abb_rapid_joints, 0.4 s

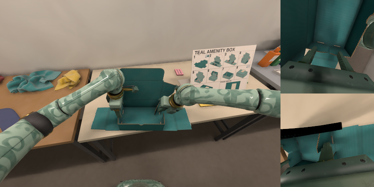R joints 81 44 -100 107 82 -54 84, 482 -112 824, 22 40 -89, 4 -92 -40, 0. L joints 58 23 -58 102 106 -136 23, 463 105 864, 2 0 -100, -100 1 -2, 69. Torso joints 301. Base. Head 0 49. Camera 158 -1 1334, 66 0 -75, 0 -100 0
T_ROB_R: MoveAbsJ [81.1,43.6,-99.8,106.9,81.6,-54.3,83.9], vmax, fine, tool0;
T_ROB_R: g_MoveTo 0.0;
T_ROB_L: MoveAbsJ [58.5,23.4,-58.4,101.9,105.8,-136.3,23.0], vmax, fine, tool0;
T_ROB_L: g_MoveTo 68.7;
Set_torso [301.1];
Set_base [0.0,0.0,0.0];
Set_head [0.0,48.7];

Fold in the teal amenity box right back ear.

T_ROB_R: MoveAbsJ [82.5,31.5,-102.4,105.9,65.2,-70.3,108.2], vmax, fine, tool0;
T_ROB_L: MoveAbsJ [57.6,23.2,-58.0,101.1,104.9,-135.7,21.9], vmax, fine, tool0;
T_ROB_L: g_MoveTo 69.2;
Set_base [0.2,0.0,0.0];
